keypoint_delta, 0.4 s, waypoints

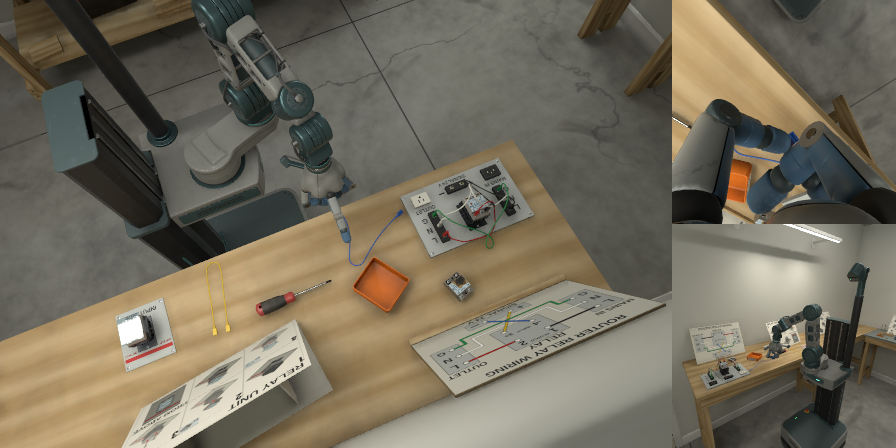R -94 1056 490, 7 98 -17, 93 0 37, 0, tips 0 -5 137, -23 0 98, 0 12 131, -126 0 136. Base. Camera 1996, -7 92 38, 100 7 0

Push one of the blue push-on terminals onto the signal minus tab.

R497516512498498493507498496t500502497i500500501m500498498r500500500 B500500500
